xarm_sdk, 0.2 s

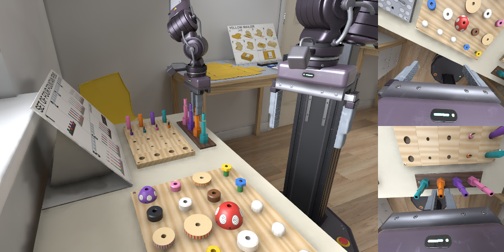R 287 -273 823, 0 0 -100, -33 -94 0, 19. L 419 143 928, 0 0 -100, 0 -100 0, 110. Camera 856 304 1133, -61 -67 -42, -73 69 -3
right.set_servo_cartesian([287.4, -272.6, 823.1, 179.8, -0.2, -19.2])
right.set_gripper_position(149)
left.set_servo_cartesian([419.3, 143.0, 927.6, -179.9, 0.1, 0.0])
left.set_gripper_position(850)

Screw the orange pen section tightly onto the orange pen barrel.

right.set_servo_cartesian([287.4, -272.9, 823.3, 179.9, -0.2, -6.7])
right.set_gripper_position(203)
left.set_servo_cartesian([419.6, 143.1, 927.6, -179.9, 0.1, 0.1])
